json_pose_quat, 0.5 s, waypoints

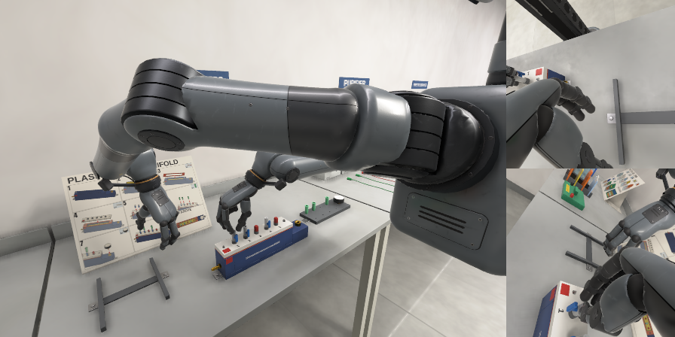R 439 309 138, 3 5 -100, 22 97 5, 5, tips 17 36 123, 24 56 125, 6 59 124, -14 43 56. L 528 515 134, 37 23 -90, 67 60 44, 72, tips 17 -2 124, 28 -91 125, 6 -91 125, -13 -41 67. Base. Camera -87 522 491, 84 -44 -30, -47 -88 -2
{"right": {"position": [0.439, 0.309, 0.138], "rotation": [0.014, 0.110, 0.993, 0.026], "gripper": 0.005, "thumb": [0.017, 0.036, 0.123], "index": [0.024, 0.056, 0.125], "middle": [0.006, 0.059, 0.124], "ring": [-0.014, 0.043, 0.056]}, "left": {"position": [0.528, 0.515, 0.134], "rotation": [0.124, 0.406, 0.886, 0.189], "gripper": 0.072, "thumb": [0.017, -0.002, 0.124], "index": [0.028, -0.091, 0.125], "middle": [0.006, -0.091, 0.125], "ring": [-0.013, -0.041, 0.067]}, "base": [0.000, 0.000, 0.000]}

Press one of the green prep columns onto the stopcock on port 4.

{"right": {"position": [0.469, 0.237, 0.168], "rotation": [0.096, 0.148, 0.974, 0.143], "gripper": 0.021, "thumb": [0.017, 0.028, 0.123], "index": [0.025, 0.066, 0.124], "middle": [0.006, 0.065, 0.124], "ring": [-0.013, 0.040, 0.065]}, "left": {"position": [0.527, 0.515, 0.133], "thumb": [0.016, -0.001, 0.124]}, "base": [0.000, 0.000, 0.001]}
